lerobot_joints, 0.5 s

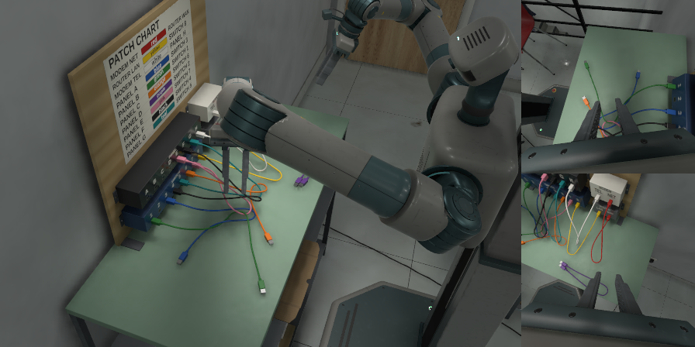R joints 100 74 -71 135 -83 93 -133, 471 -347 259, 36 10 -93, 25 -97 -1, 34. L joints 118 12 -123 94 -64 89 -4, 571 125 161, -12 40 -91, 95 31 1, 35. Torso joints 632. Base. Camera 211 977 1054, 24 -70 -67, -94 -34 2
{"right_j1.pos": 100.3, "right_j2.pos": 74.3, "right_j3.pos": -70.7, "right_j4.pos": 134.8, "right_j5.pos": -83.4, "right_j6.pos": 93.2, "right_j7.pos": -133.0, "right_grip.pos": 26, "left_j1.pos": 117.9, "left_j2.pos": 11.6, "left_j3.pos": -123.2, "left_j4.pos": 94.0, "left_j5.pos": -63.8, "left_j6.pos": 88.7, "left_j7.pos": -3.9, "left_grip.pos": 27, "t1.pos": 632.1, "forward.pos": 0.0, "left.pos": 0.0, "turn_left.pos": 0.0}

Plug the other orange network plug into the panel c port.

{"right_j1.pos": 100.2, "right_j2.pos": 74.3, "right_j3.pos": -70.8, "right_j4.pos": 134.8, "right_j5.pos": -83.4, "right_j6.pos": 93.2, "right_j7.pos": -133.0, "right_grip.pos": 26, "left_j1.pos": 115.2, "left_j2.pos": 11.4, "left_j3.pos": -125.8, "left_j4.pos": 99.3, "left_j5.pos": -54.9, "left_j6.pos": 80.9, "left_j7.pos": 24.8, "left_grip.pos": 27, "t1.pos": 632.7, "forward.pos": 0.0, "left.pos": 0.0, "turn_left.pos": 0.0}
